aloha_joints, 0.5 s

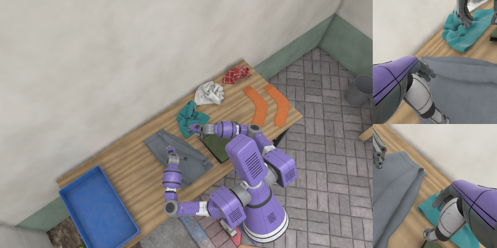R joints 87 19 -66 83 38 -67 43, 614 8 104, -1 7 -100, 96 28 1, 50, tips 15 15 124, 21 79 125, 4 80 125, -12 80 122. L joints 77 52 -58 98 53 -58 25, 573 216 92, -1 0 -100, -95 31 1, 86, tips 15 4 124, 21 -97 125, 4 -97 126, -13 -98 122. Torso joints 425. Base. Camera -62 449 1983, 37 -21 -90, -58 -82 -5
[1.352, 0.912, -1.018, 1.716, 0.923, -1.018, 0.442, 0.90, 0.015, 0.004, 0.124, 0.021, -0.097, 0.125, 0.004, -0.097, 0.126, -0.013, -0.098, 0.122, 1.514, 0.337, -1.150, 1.450, 0.667, -1.175, 0.758, 0.52, 0.015, 0.015, 0.124, 0.021, 0.079, 0.125, 0.004, 0.080, 0.125, -0.012, 0.080, 0.122, 0.425, 0.000, 0.000, 0.000]

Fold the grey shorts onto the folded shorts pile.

[1.314, 0.867, -1.016, 1.611, 0.830, -0.980, 0.523, 0.93, 0.015, 0.005, 0.124, 0.021, -0.099, 0.125, 0.004, -0.099, 0.126, -0.013, -0.100, 0.122, 1.503, 0.129, -1.169, 1.140, 0.631, -1.009, 0.687, 0.52, 0.015, 0.015, 0.124, 0.021, 0.079, 0.125, 0.004, 0.081, 0.125, -0.012, 0.081, 0.122, 0.425, 0.000, 0.000, 0.000]
